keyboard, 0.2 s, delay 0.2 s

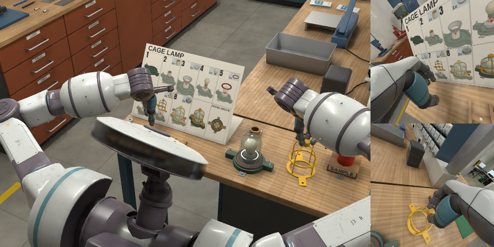R 399 888 1086, 0 100 0, 89 0 45, 13, tips 22 42 152, 34 74 155, 8 76 154. L -137 939 1295, 6 100 1, 17 0 -99, 42, tips 21 -27 153, 34 -89 155, 9 -89 154. Base. Camera 1021, 0 60 80, 100 1 0

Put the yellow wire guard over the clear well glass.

R> x13 L> a38 f8 w18 q4 x1
